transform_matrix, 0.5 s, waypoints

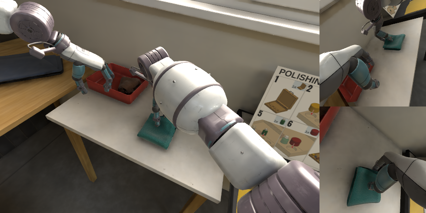R 747 -41 43, -43 -13 -89, 85 -38 -36, 26, tips 22 34 153, 30 81 155, 6 81 155. L 689 225 142, 0 0 -100, -74 67 0, 58, tips 21 -18 154, 30 -97 154, 6 -97 155. Base. Camera 335 -158 514, 70 23 -68, 40 -91 11
right matrix: 0.292 0.853 -0.432 0.747 0.917 -0.378 -0.129 -0.041 -0.273 -0.359 -0.893 0.043; gripper: 0.026; thumb: 0.022 0.034 0.153; index: 0.030 0.081 0.155; middle: 0.006 0.081 0.155
left matrix: -0.670 -0.743 0.004 0.689 -0.743 0.670 0.003 0.225 -0.006 -0.001 -1.000 0.142; gripper: 0.058; thumb: 0.021 -0.018 0.154; index: 0.030 -0.097 0.154; middle: 0.006 -0.097 0.155
base: 0.000 0.000 0.000

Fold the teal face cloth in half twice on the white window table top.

right matrix: 0.261 0.912 -0.316 0.782 0.955 -0.293 -0.056 -0.048 -0.143 -0.287 -0.947 0.073; gripper: 0.050; thumb: 0.022 0.022 0.153; index: 0.030 0.092 0.155; middle: 0.006 0.092 0.155
left matrix: -0.672 -0.740 0.005 0.689 -0.740 0.672 0.004 0.225 -0.006 0.000 -1.000 0.142; gripper: 0.059; middle: 0.006 -0.098 0.155
base: 0.001 0.000 0.000
